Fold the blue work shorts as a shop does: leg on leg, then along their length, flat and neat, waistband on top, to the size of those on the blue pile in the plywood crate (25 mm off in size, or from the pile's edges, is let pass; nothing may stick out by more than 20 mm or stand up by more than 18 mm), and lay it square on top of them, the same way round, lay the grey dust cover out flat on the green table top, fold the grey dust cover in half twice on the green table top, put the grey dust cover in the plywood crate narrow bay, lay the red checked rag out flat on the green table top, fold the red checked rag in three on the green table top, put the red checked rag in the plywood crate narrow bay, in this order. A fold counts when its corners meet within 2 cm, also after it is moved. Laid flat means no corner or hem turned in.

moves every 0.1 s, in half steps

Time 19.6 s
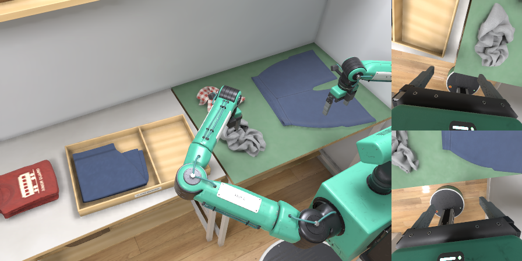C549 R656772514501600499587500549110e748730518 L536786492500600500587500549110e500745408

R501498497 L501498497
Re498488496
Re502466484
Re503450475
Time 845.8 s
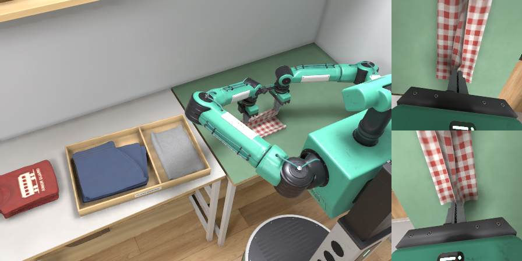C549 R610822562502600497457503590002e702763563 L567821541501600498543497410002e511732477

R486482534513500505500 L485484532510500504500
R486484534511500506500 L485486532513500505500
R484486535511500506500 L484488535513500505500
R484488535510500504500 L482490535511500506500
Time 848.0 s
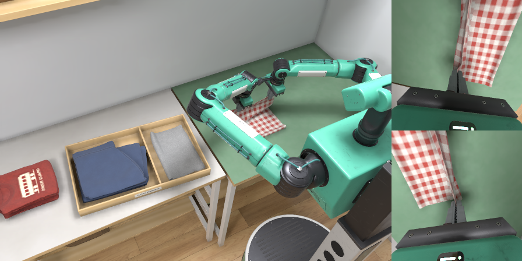C549 R603817577494599512457487589002e698760564 L560817556494599512543514411002e513730479

R486500530495500498500 L486498530495500498500
R483500537492500497500 L483500537492500497500e523512525
R482500540491500495500 L482502540492500497500
R481500538492500497500 L482500540492500497500
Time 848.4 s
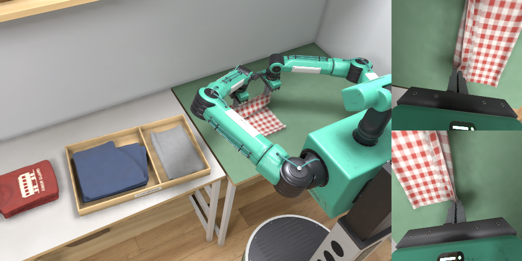C549 R599818585497600506457493590002e692760563 L556817564497600507543508410002e516732483

R480506536495500498500 L481506538495500498500
R483512537497500497500 L480512536495500498500
R485522537496500495500 L484522535495500498500
R485530532497500497500 L483530533
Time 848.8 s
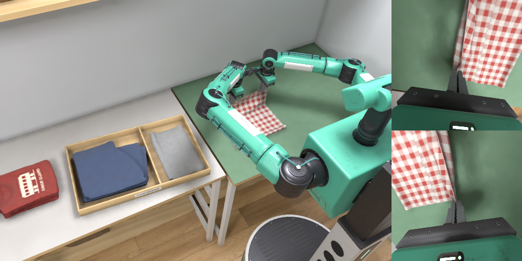C549 R595821593499600502457498590002e684761563 L552820572499600502543502410002e521738488

R485538528500500500500 L486538530
R489540522506500504500 L489540522505500502500e523526519
R498522505511500506500 L498522505513500505500e502508504
R508500488516500506500 L505500487516500508500e484486487
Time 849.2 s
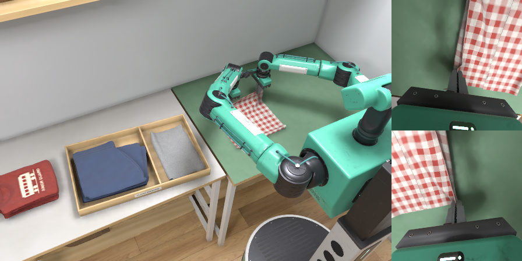C549 R593828598498600505457495590002e681764561 L550828577498600505543505410002e524742490

R516482470518500508500 L515482468516500508500
R519478457516500508500e549492508 L519478457516500506500
R520478455515500509500 L520478455516500506500
R519482457514500507500 L520484455516500506500
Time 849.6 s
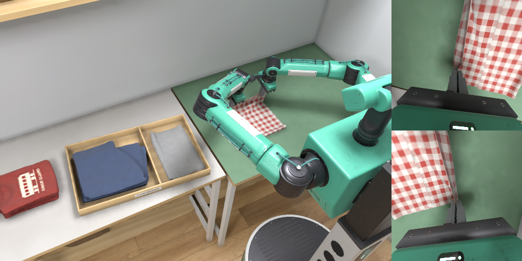C549 R597825590492598516457482589002e692762563 L554824570492598517542518411002e517735484

R518490460514500507500 L519492457514500507500
R518500460513500505500 L518500460513500505500e488482486
R519514462513500505500 L518512460511500506500
R517522463513500505500 L517520463513500505500
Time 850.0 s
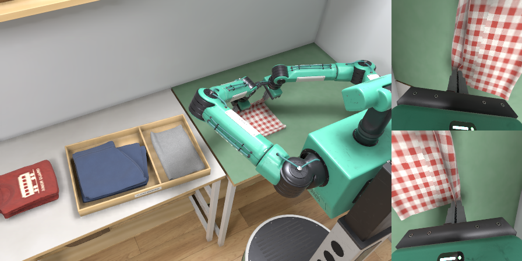C549 R600824583488596525458472587002e699763563 L557824563488596525541528413002e514731481

R517528463513500505500 L517528463511500506500
R515526463511500506500 L517528463513500505500
R517528467511500506500 L516528465511500506500
R517530467510500504500 L514528466511500506500
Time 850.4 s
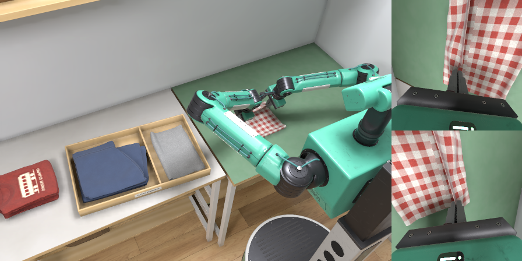C549 R604831575483593534460462583002e705767562 L561830554484592534540538416002e513733479

R515530468513500505500 L515530468511500506500
R516530470511500506500 L513532469512498504500e502522504
R515530472508500503500 L512530471510498502500
R512528476505500502500e505512496 L512526476505500502500
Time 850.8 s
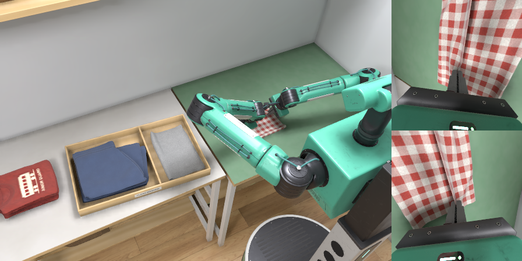C549 R607838569480589541461455580002e708772560 L564837548481589541539546420002e512737480

R508520482e501506497 L508520482
R505514487 L505514487501500502500
hold
hold
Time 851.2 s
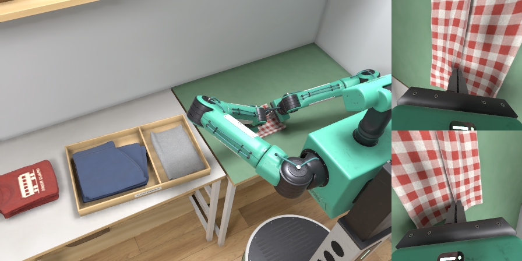C549 R608841567480588542462453580002e708773560 L565840546480588542538547420002e513740480

R501500497
hold
L499500498
R501502497 L501502497
R501504497 L501502497
R501504497 L501502497
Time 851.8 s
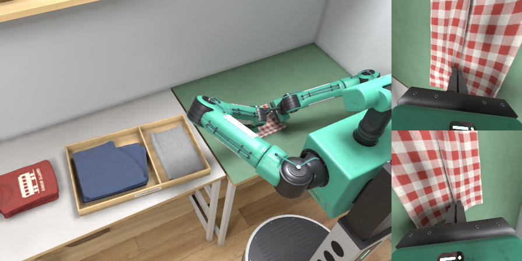C549 R608841567479588542462453580002e708773560 L565841546480588542538547420002e513740480

R501506497 L499504498
L499504498
R503508497 L501504497
hold
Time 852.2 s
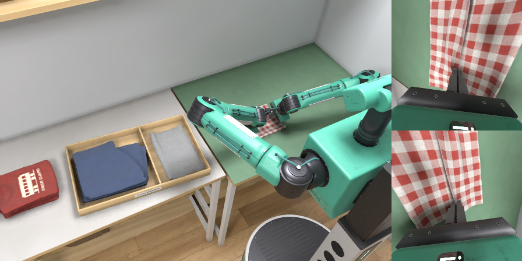C549 R608841566479588543462453579002e708774560 L565841546480588542538547420002e513741480

R501506497499500498500 L501504497500500500500
R501506497499500498490
hold
hold
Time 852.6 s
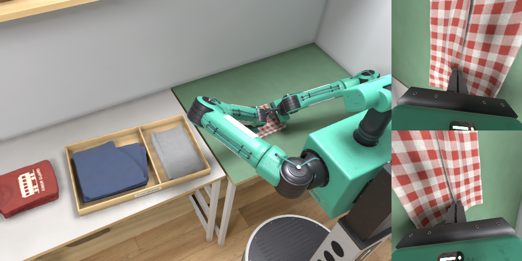C549 R608841566479588543462452579002e708774560 L565841546479588543538547421002e513741481

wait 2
R501506497 L499504498
R500502500 L498502501
R499502503 L497502503
R497504508 L495502509
R496502510 L494502511
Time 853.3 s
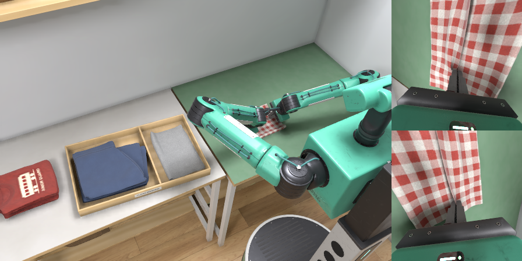C549 R608841567480588543462453579002e708774560 L565841546480588542538547420002e513741480

R496502512 L493504514
R495502513 L492502512
R495502515 L492502512
R495504515 L493504514
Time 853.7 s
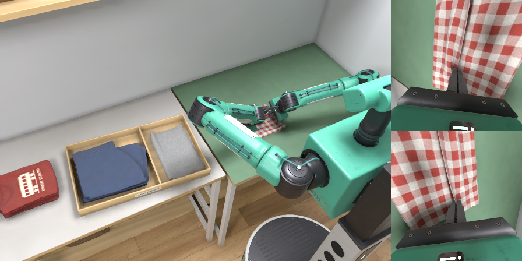C549 R606841569480588542462453580002e707773560 L564841549480588542538547420002e513741481

R496502512 L494502511
R496502512 L494502511
R495502513 L492504512
R498502510 L495502509
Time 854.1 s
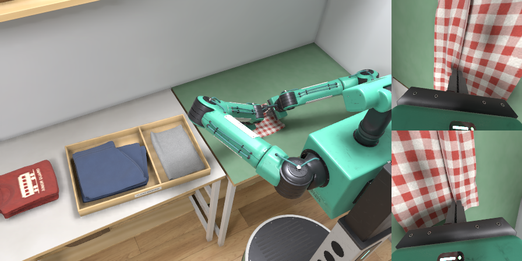C549 R606841571480588542462453580002e706773560 L563841551480588542538547420002e513741481

hold
hold
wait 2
R501496502 L498496501
R501488502 L497488499
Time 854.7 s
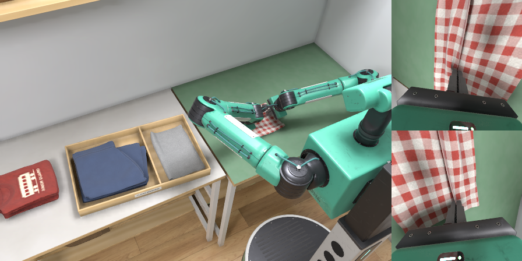C549 R605841572480588542462453580002e706773560 L563841552480588542538547420002e513741481

R502476499503500501500 L499474498503500501500
R502464495 L502462495505500502500
R505458491505500502500 L504456490506500504500e495474493
R505458487508500503500 L505458485506500504500e498474494
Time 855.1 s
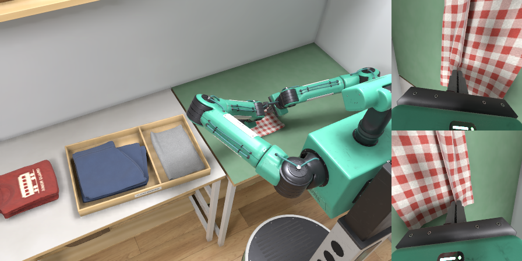C549 R606835572479587544462451579002e708771561 L563834551479587545538549422002e512737480

R508468484509500505500 L506468482508500503500e498482494
R509478479509500505500 L509476481508500503500
R512486476510502504500 L512486476510500504500
R514492470512500504500 L514490470511500506500
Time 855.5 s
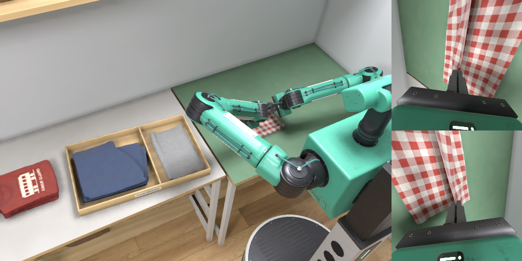C549 R608830568476584549464445575002e710770561 L565829547477584550536555425002e511734478

R516494465512500504500e507504497 L515494463511498506500
R516496465511500506500e507502497 L516496465511498506500
R515500468511500506500e507510495 L515502468511500506500
R514508470510500504500 L514510470511500506500
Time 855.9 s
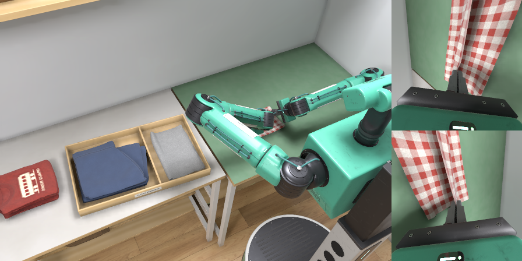C549 R611830561473578556466438571002e712771560 L568829541473578556534562429002e511736479

R513514473510500504500 L513516473510500504500
R511520474510500504500 L511522474510500504500
R512520476510500504500 L511524474510500504500
R512518476510500504500 L511524474509500505500
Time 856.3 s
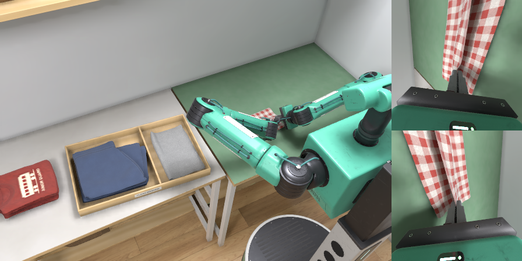C549 R613833556471573561468432566002e713776558 L570833535471573562532568434002e512742480

R511516478508500503500 L510522476508500503500
R508514482505500502500 L509518481505500502500e499538498
R505510487503500503500 L507512486505500502500e494542492
R503506492 L504510490e494534492
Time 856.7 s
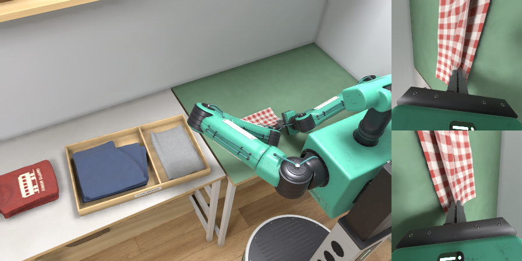C549 R615837553469570564470429563002e713780557 L572837532469570565530572437002e513750480

R502502495 L501506493e496516495
Le499506498
hold
hold
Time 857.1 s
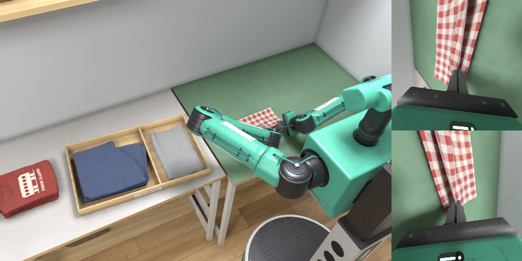C549 R615837552469570564470428563002e714780556 L572838531469569565530572437002e512752479

R499500498502500499500
hold
hold
R502498499
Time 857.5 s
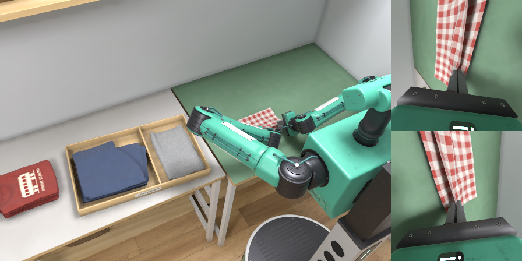C549 R615837552469570565470428563002e713780556 L572838531469569565530572437002e512752479

hold
R501496497500500500514 L499498498500500500514
R499496498
hold
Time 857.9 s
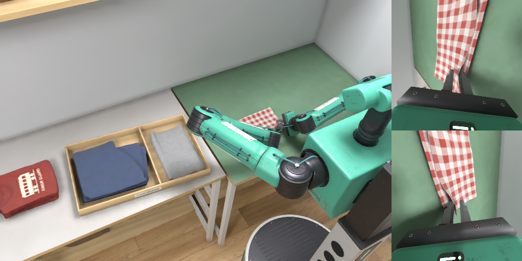C549 R615837552469570565470428563016e713780557 L572838531469570565530572437016e512752479

L502498499
R500498500 L502496499
R500496500 L500494500
R499494503 L498494501
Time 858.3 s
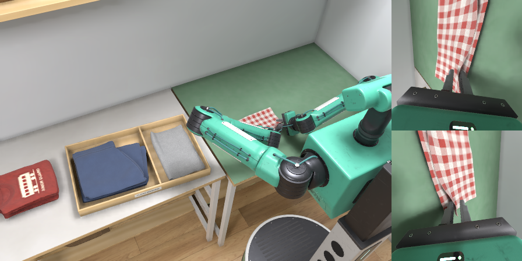C549 R615837552469570565470428563016e713780557 L572838531469570565530572437016e512752479

R499492503 L497494503
R500490500 L500490500
R505488491 L503488492
R509484481 L508484482
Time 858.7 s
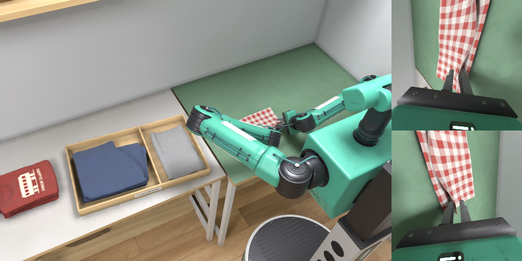C549 R615835552469570565470428563016e714779557 L572836531469570565530572437016e512751479

R513480473 L512480476
R512478471497500499500 L511476474498500501500
R510480476495500498500 L509478479495500498500
R506482482489500494506e497482508 L501480482489500494506
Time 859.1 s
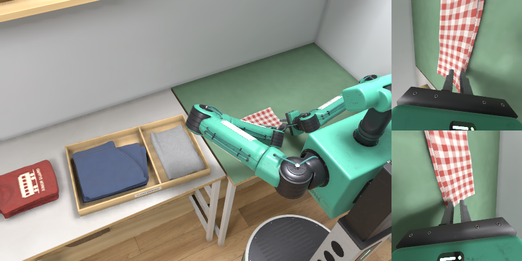C549 R618831547470572563469430565016e714779557 L575832526470572563531570435016e511749479

R504486488481502491500e493478509 L496484484481500491500
R501486487476502488508 L490484480476500488508
R501488487473500487500 L485486478473500487500
R502488488476498488504 L483486479476500488504
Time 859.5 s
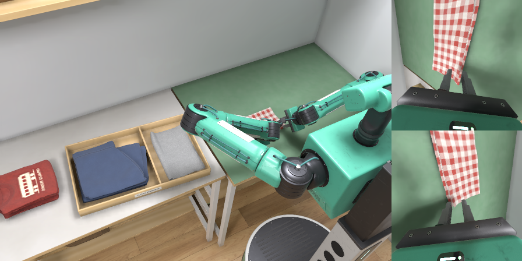C549 R618828545476584549464445575029e713775559 L572829522477584549536555425029e506743473

R502490488476500490500 L481488480478500489500e479466470
R501492491482500492500 L482490483482500492500
R500494494487500495500 L486494486486500493500
R500496496491500495500 L492496492491500495500
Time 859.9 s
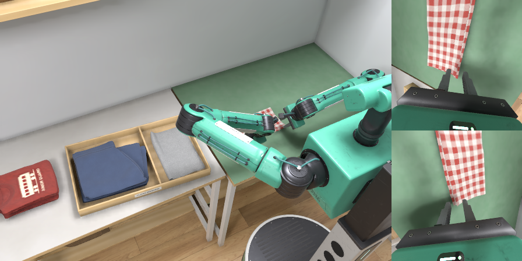C549 R618827543481590539461457581029e713772559 L569827520482590539539543419029e502737468

hold
L501498497
L501498497
hold
R500502500497500499504 L498500501497500499504
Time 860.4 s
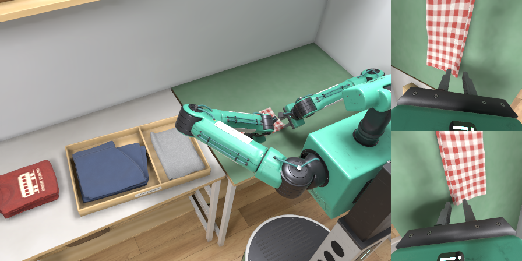C549 R618827543482591538461458582029e712772560 L568827519482591538539542418029e502737467

R499504503492500497500 L494502502492500497500
R499508509486500493509 L490506506484500494509
R498514512478500489500 L487512510477500492500
R496520512473500487506 L487516510474500489506
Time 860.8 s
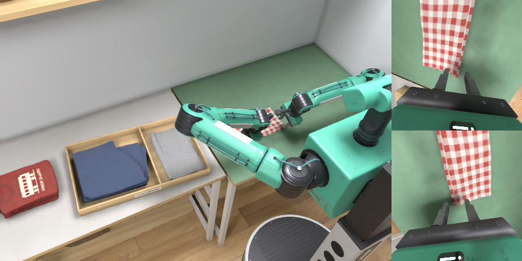C549 R617830545488596526458471586046e712771560 L566829521487596526541529414045e501736466

R498522510471500488500 L489520509472500485500
R498522505473500487505 L492522506472500485505
R499522503476500488500 L495522504475500487500
R499526503478500489500 L499526503478500489500e511514517
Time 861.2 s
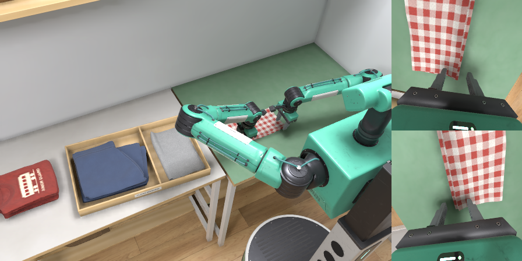C549 R617835547496600508457492590050e710772560 L564834523497600508543508410050e501737466

R501530502482500492500 L499530503484500492500
R501528502489500494500e487508499 L500532500490500496500
R500526500495500498500e491506499 L499528498495500498500
R499520498 L501522497497500499500
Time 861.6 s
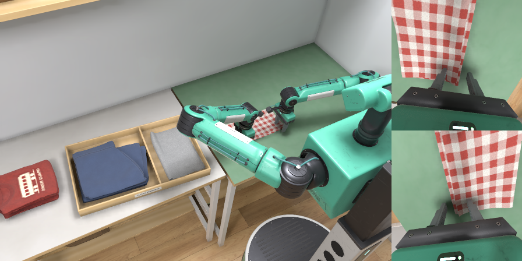C549 R617841547500600500457500590050e708774559 L564841523500600500543500410050e503741469

R501516497500500500500 L501516497
R502510499 L502506499
L499502498
hold
hold
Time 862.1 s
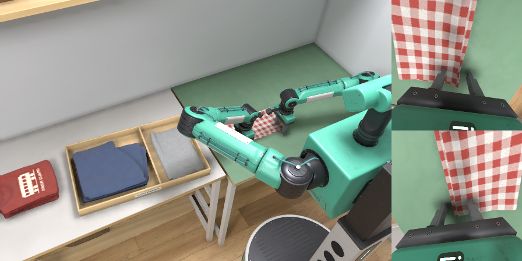C549 R617843547500600500457500590050e708775559 L564842523500600500543500410050e503742469

hold
R500502500503500501496 L500502500503500501496
R499504503505500502491 L499504503506500504491
R499502503505500502500 L499504503
R499502503503500501495 L499502503503500501495
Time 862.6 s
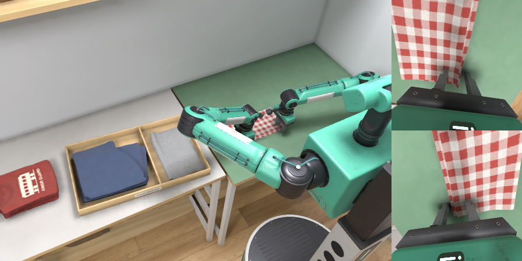C549 R616843548499600503457497590041e708775559 L564843524498600503543504410041e503742470

R498502505 L498502505
R499502503500500500496 L497502503500500500496
R498502505 L498502505
R498502505498500501495 L497502503500500500495
